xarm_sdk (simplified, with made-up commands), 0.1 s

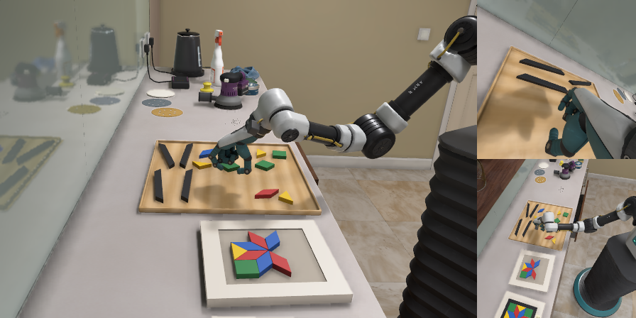R 515 -468 49, -1 0 -100, 55 -84 -1, 23, tips 16 20 106, 16 73 108, 6 44 74, -10 41 66, -21 39 59. Base. Camera 1147 436 548, -54 -75 -38, -82 57 6
arm.set_servo_cartesian([514.8, -467.6, 48.5, -179.6, 0.6, 33.4])
arm.set_gripper_position(204)
arm.move_thumb(16.1, 20.4, 106.0)
arm.move_index(16.4, 73.4, 107.5)
arm.move_middle(6.3, 43.5, 74.3)
arm.move_ring(-9.6, 40.6, 66.1)
arm.move_little(-21.0, 38.7, 59.3)
base.move(0.0, 0.0, 0.0)

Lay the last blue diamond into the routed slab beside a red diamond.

arm.set_servo_cartesian([500.0, -523.7, 49.1, -180.0, 0.3, 36.3])
arm.move_thumb(16.0, 20.3, 105.9)
arm.move_index(16.0, 73.5, 107.5)
arm.move_middle(6.3, 43.6, 73.7)
arm.move_ring(-9.6, 40.7, 66.2)
arm.move_little(-20.8, 38.6, 59.2)
base.move(0.1, 0.3, 0.0)
